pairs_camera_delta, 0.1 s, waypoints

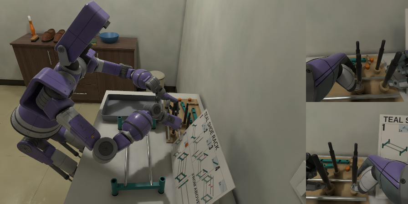R 118 133 1146, 9 45 89, 96 19 -20, 12, tips 15 28 125, 15 67 126, 6 43 74, -10 40 66. L 119 76 1232, 9 99 8, -97 10 -23, 12, tips 15 -28 125, 15 -67 126, 6 -44 74, -10 -40 66. Base. Camera 830, 4 -83 -56

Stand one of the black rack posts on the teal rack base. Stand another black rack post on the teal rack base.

R: position x=+0 y=+2 z=+4 rotation rx=+0.4 ry=+0.4 rz=-0.2 grip=-9 thumb thumb_x=-1 thumb_y=+7 thumb_z=+0 index index_x=+0 index_y=-7 index_z=+0 middle middle_x=+0 middle_y=+0 middle_z=+0 ring ring_x=+0 ring_y=+0 ring_z=+0 | L: position x=+1 y=+6 z=+0 rotation rx=-0.4 ry=+0.0 rz=-0.1 grip=-9 thumb thumb_x=+0 thumb_y=-7 thumb_z=+0 index index_x=+0 index_y=+7 index_z=+0 middle middle_x=+0 middle_y=+0 middle_z=+0 ring ring_x=+0 ring_y=+0 ring_z=+0 | base forward=+0 left=+0 turn_left=+0.0
